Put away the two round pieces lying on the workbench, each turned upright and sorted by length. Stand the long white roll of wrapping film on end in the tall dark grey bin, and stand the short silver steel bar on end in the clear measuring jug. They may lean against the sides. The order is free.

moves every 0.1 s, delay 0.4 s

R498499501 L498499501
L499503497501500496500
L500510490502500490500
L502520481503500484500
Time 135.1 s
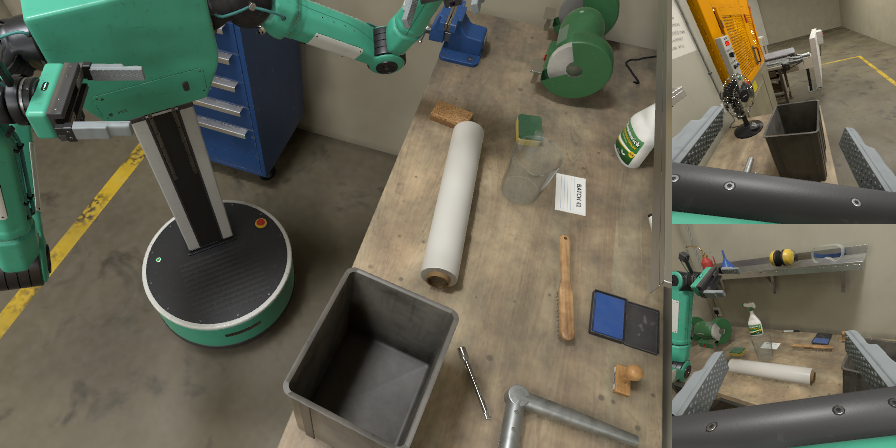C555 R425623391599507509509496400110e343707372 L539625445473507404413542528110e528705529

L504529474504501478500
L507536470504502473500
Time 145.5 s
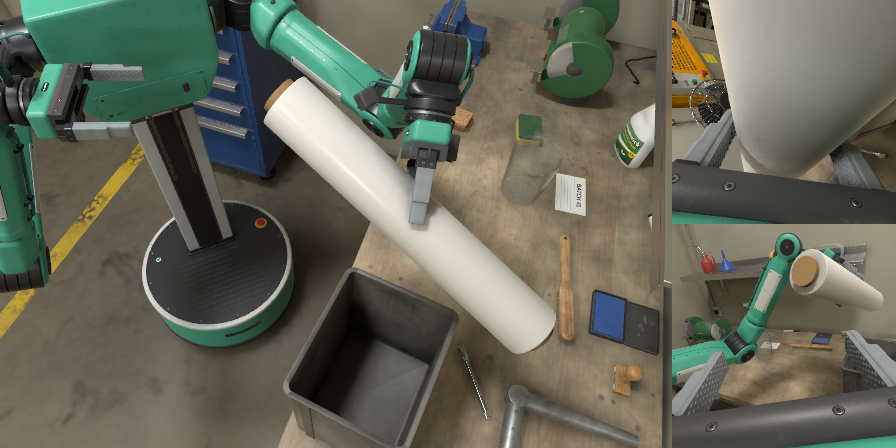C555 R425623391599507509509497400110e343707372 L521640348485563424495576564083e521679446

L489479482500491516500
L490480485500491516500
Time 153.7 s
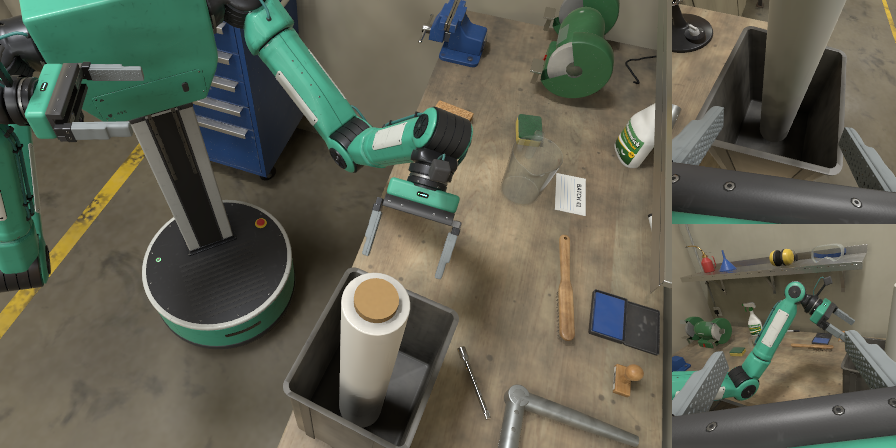C555 R424623391599507509509497400110e343707372 L524676352473559424406500533087e506709451

L535539504502488500500e499513515
L532540500501488500500
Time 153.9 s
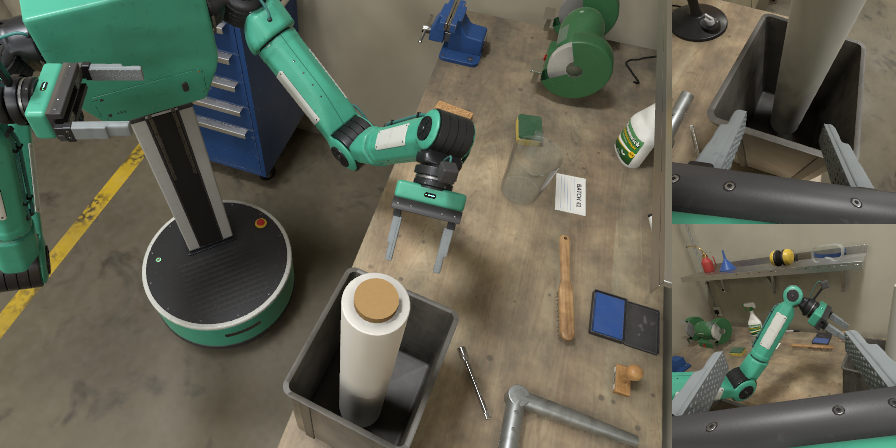C555 R424623391599507509509496400110e343707372 L531681354479560423403500526049e508712455

L530542496501488500500
L527544493500489499500
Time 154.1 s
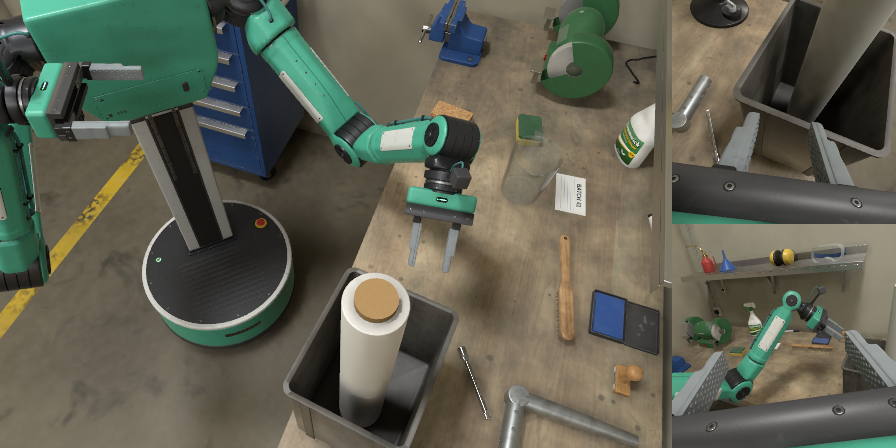C555 R425623391599507509509496400110e343707372 L539688356487562422401500517046e509714459

L523544490500489499500
L520546489500489500500
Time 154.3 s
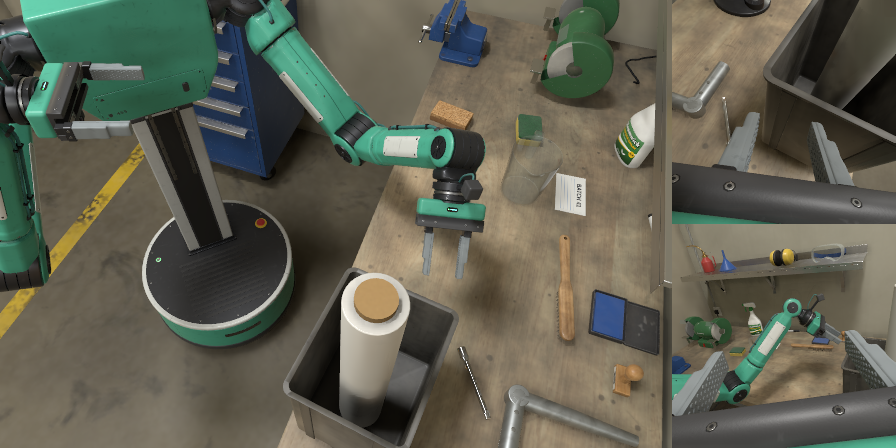C555 R425623391599507509509496400110e343707372 L546697356493562422400500509046e508717462

L516546487499489500500
L514546486498490499500
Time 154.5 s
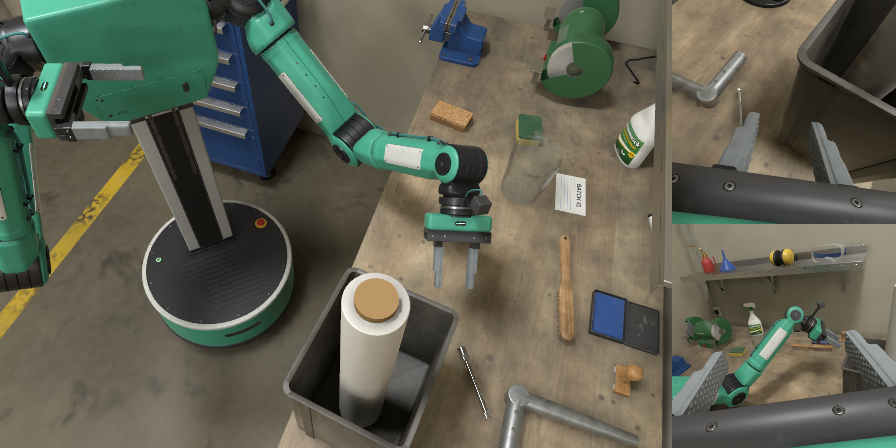C555 R425623391599507509509496400110e344707372 L551704355498563422400499503046e507718462

L510542487498491499500e489505495
L507536489499492499500e492502495
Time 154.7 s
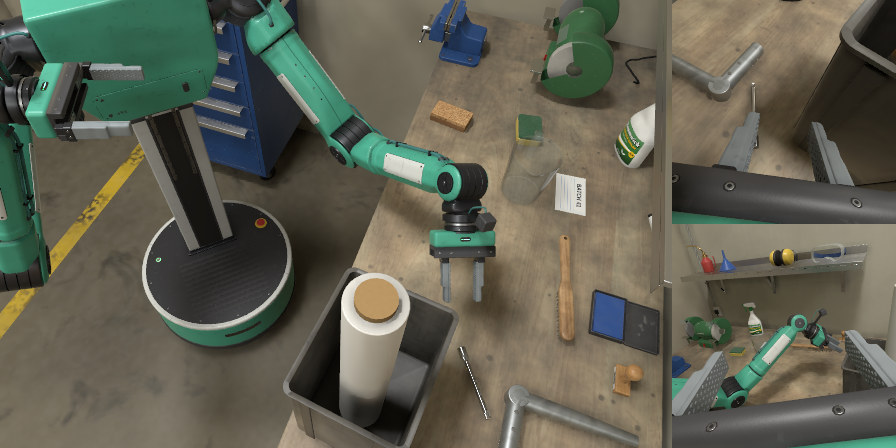C555 R425623391599507509509496400110e344707372 L557716352505563422400499493046e504721463

L503528492
L500521494
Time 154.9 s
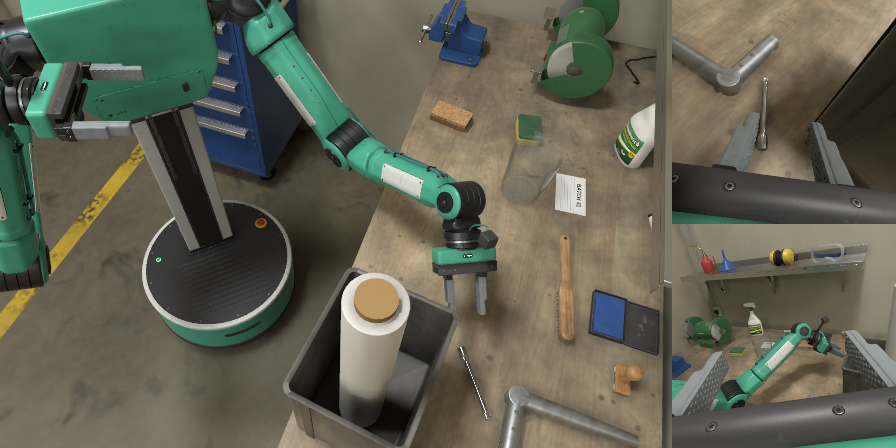C555 R425623391599507509509496400110e344707372 L560726349511562422401499486046e501723462

L500510498
hold
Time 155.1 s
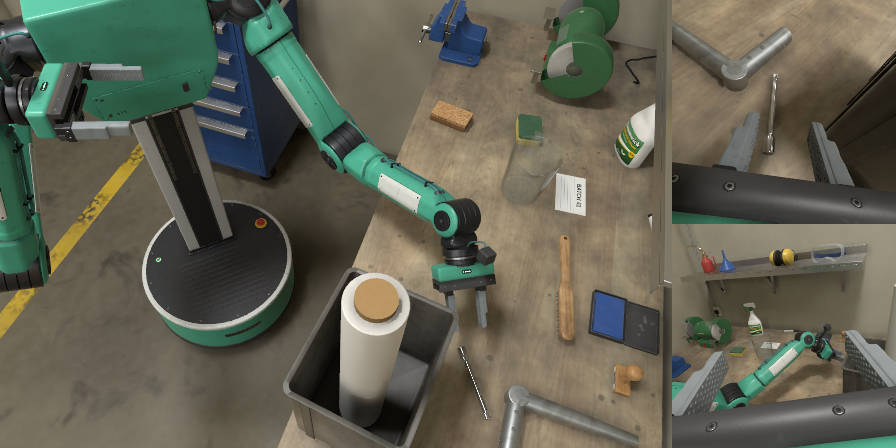C555 R425623391599507509509497400110e343707372 L563734347516561423402500480046e500724462

L499498501
hold
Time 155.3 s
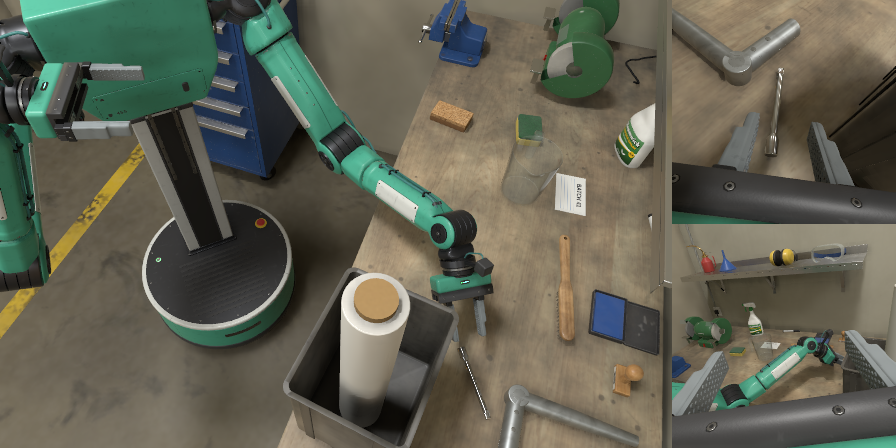C555 R425623391599507509509496400110e343707372 L563738345517561423402500479046e499724461

L499500501
L501507501499499500500
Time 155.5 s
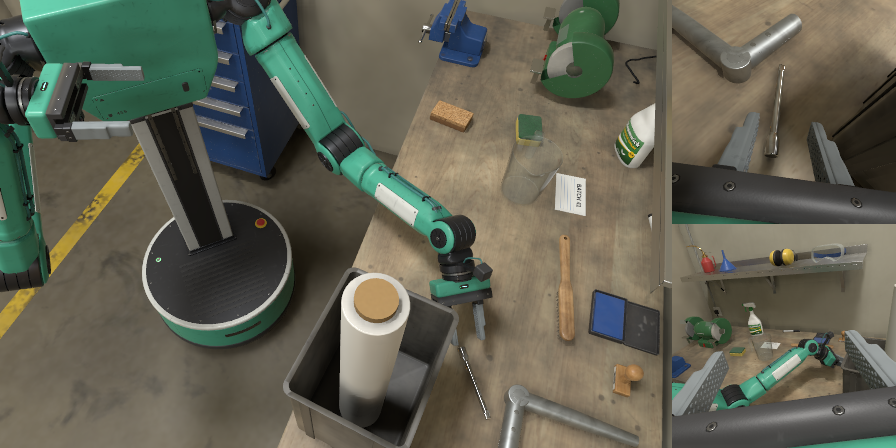C555 R425623391599507509509497400110e343707372 L563740345517561423402500479046e499724461

L503516500
L503526498500498500500
L502532497
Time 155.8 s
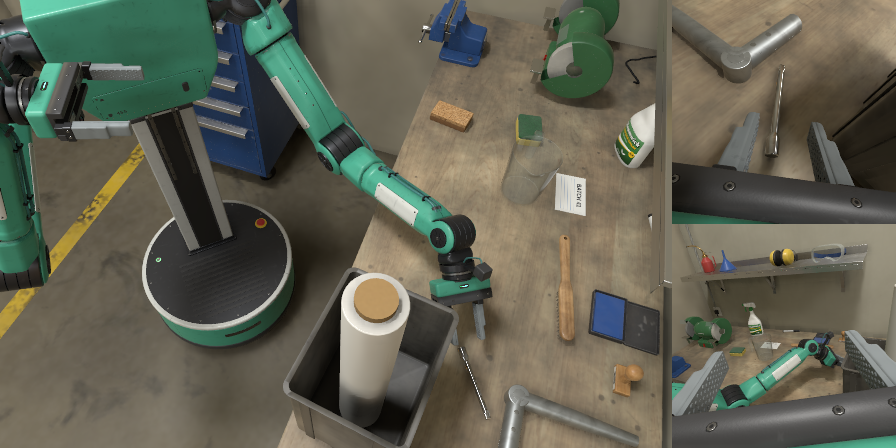C555 R424623391599507509509496400110e343707372 L563740345517561423402500479046e499724461

L500530497
L499523498
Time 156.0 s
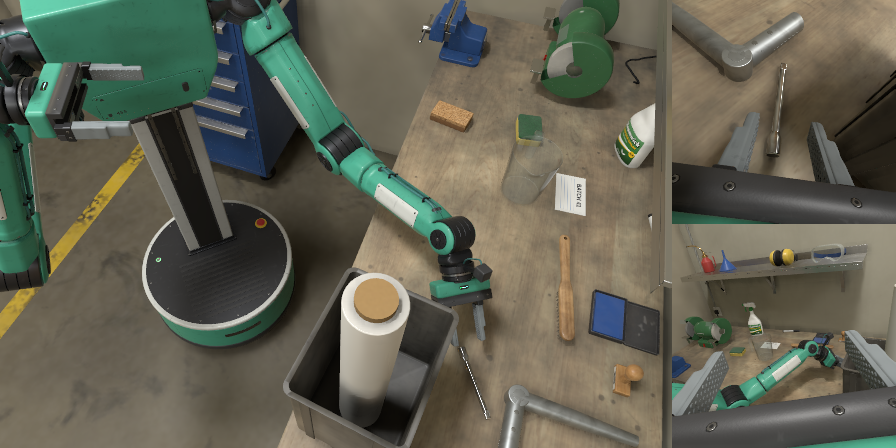C555 R424623391599507509509496400110e343707372 L564744345517561422402500478046e498725461

L499515499
L499509499
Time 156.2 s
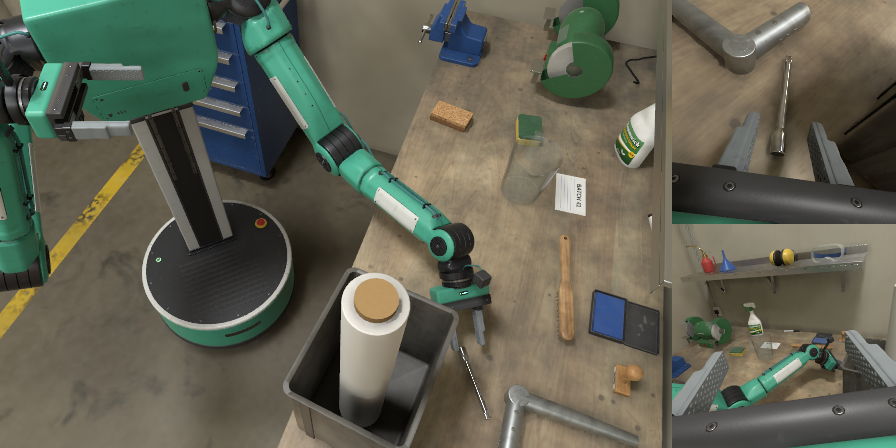C555 R425623391599507509509496400110e343707372 L565749344518561423403500477046e498725460

L500503500
hold
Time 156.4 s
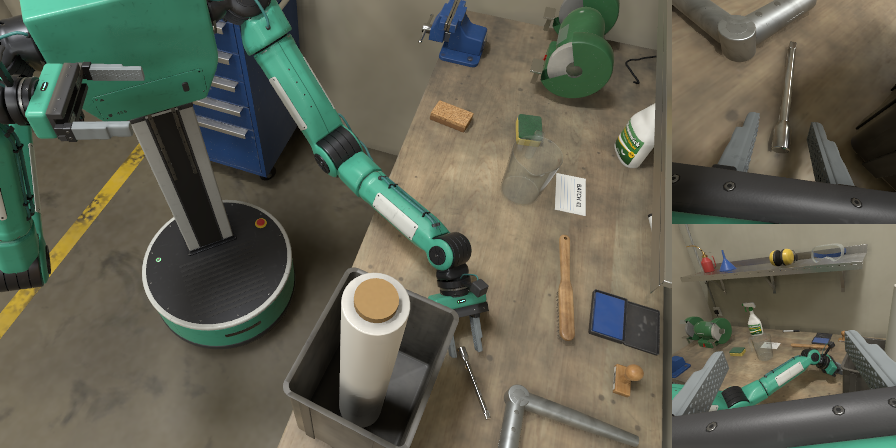C555 R425623391599507509509497400110e343707372 L565756343518561423403500477046e496725459

L499503500500499500500
hold
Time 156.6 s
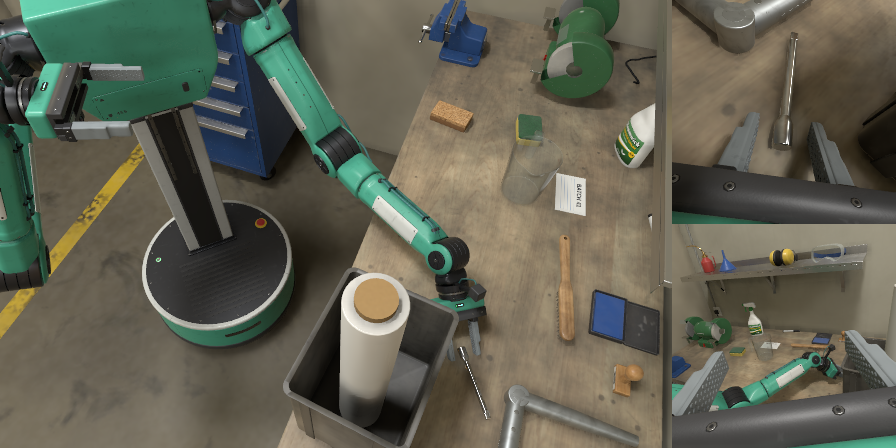C555 R424623391599507509509496400110e343707372 L565758343518561423403500477046e496725459

hold
L499500500501500500460
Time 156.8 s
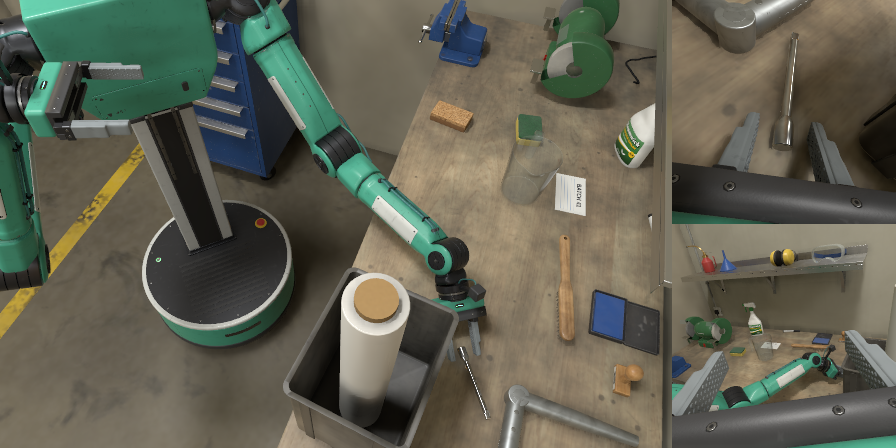C555 R424623391599507509509496400110e343707372 L565758343519560423403500477046e496724458

L499498500501500500460
L499498500500500500460
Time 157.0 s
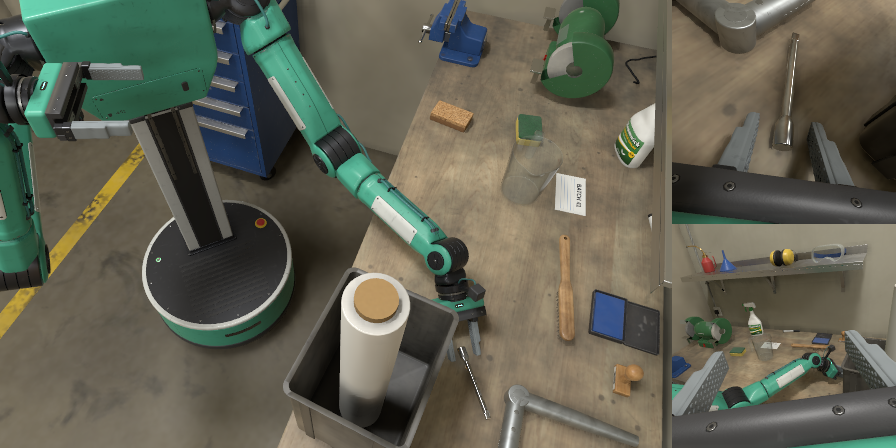C555 R424623391599507509509496400110e343707372 L565758343519560422403500476046e496725458

L500498500500500500500
hold
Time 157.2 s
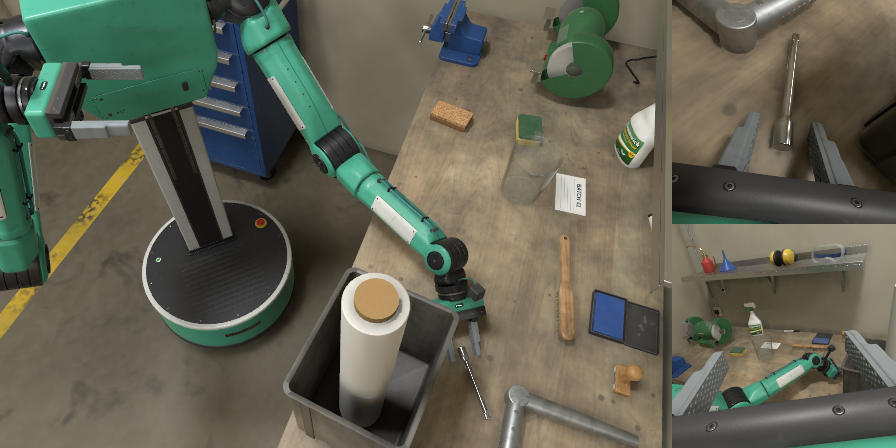C555 R424623391599507509509496400110e343707372 L565758343519560423403500476042e496725458

hold
hold
